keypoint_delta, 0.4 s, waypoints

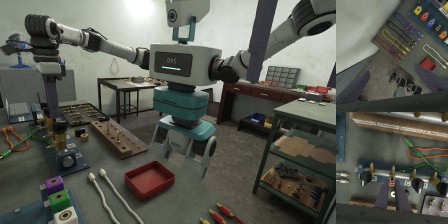R -361 215 538, 0 100 0, -66 0 75, 15. L 207 20 279, 0 100 0, -100 0 0, 128. Base. Camera 1195, 2 32 95, 100 -8 0

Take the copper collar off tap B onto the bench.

R552507530490501511510501488 L500500500501501501501500500
